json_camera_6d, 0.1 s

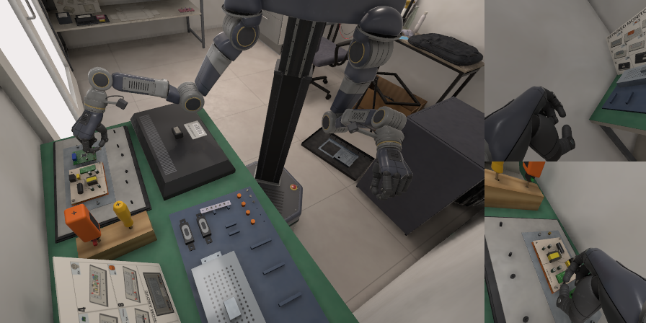R -494 -43 851, -7 65 75, -45 66 -61, 0, tips 18 36 106, 19 54 108, 7 45 63, -10 43 56, -22 42 51. L 363 100 663, -17 95 25, 12 -23 97, 6, tips 17 -32 107, 18 -62 108, 6 -43 74, -10 -40 66, -21 -39 59. Base. Camera 749, 7 -65 -75
{"right": {"position": [-0.494, -0.043, 0.851], "rotation": [0.891, 0.381, -0.246, -0.448, 0.655, -0.608], "gripper": 0.000, "thumb": [0.018, 0.036, 0.106], "index": [0.019, 0.054, 0.108], "middle": [0.007, 0.045, 0.063], "ring": [-0.010, 0.043, 0.056], "little": [-0.022, 0.042, 0.051]}, "left": {"position": [0.363, 0.100, 0.663], "rotation": [-0.977, -0.198, 0.079, 0.124, -0.227, 0.966], "gripper": 0.006, "thumb": [0.017, -0.032, 0.107], "index": [0.018, -0.062, 0.108], "middle": [0.006, -0.043, 0.074], "ring": [-0.010, -0.040, 0.066], "little": [-0.021, -0.039, 0.059]}, "base": [0.000, 0.000, 0.000]}

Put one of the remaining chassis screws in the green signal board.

{"right": {"position": [-0.538, -0.050, 0.867], "rotation": [0.881, 0.397, -0.256, -0.466, 0.645, -0.606], "gripper": 0.000, "thumb": [0.018, 0.040, 0.104], "index": [0.020, 0.050, 0.105], "middle": [0.007, 0.044, 0.063], "ring": [-0.010, 0.043, 0.056], "little": [-0.021, 0.041, 0.052]}, "left": {"position": [0.363, 0.100, 0.663], "rotation": [-0.977, -0.198, 0.078, 0.123, -0.227, 0.966], "gripper": 0.006, "thumb": [0.017, -0.032, 0.107], "index": [0.017, -0.062, 0.108], "middle": [0.006, -0.043, 0.074], "ring": [-0.010, -0.041, 0.065], "little": [-0.021, -0.039, 0.059]}, "base": [0.000, 0.000, 0.000]}
